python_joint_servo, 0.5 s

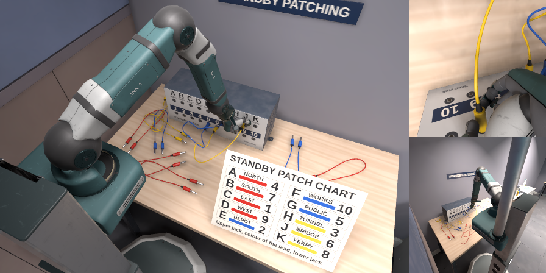R joints 21 59 103 -13 -140, 594 -245 135, 61 -65 -45, -2 56 -83, 9, tips 21 31 104, 19 63 107, 6 45 63. Torso joints 792. Base. Camera -155 -431 963, 58 30 -76, 41 -91 -5
arm.servo_j([0.373, 1.037, 1.800, -0.230, -2.444])
arm.gripper.move(0.009)
arm.move_thumb(0.021, 0.031, 0.104)
arm.move_index(0.019, 0.063, 0.107)
arm.move_middle(0.006, 0.045, 0.063)
torso.move(0.792)
base.move(0.000, 0.000, 0.000)

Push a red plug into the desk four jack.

arm.servo_j([0.334, 0.894, 2.125, -0.431, -2.301])
arm.gripper.move(0.015)
arm.move_thumb(0.018, 0.027, 0.106)
arm.move_index(0.017, 0.068, 0.108)
arm.move_middle(0.006, 0.044, 0.074)
base.move(0.000, 0.000, -0.001)
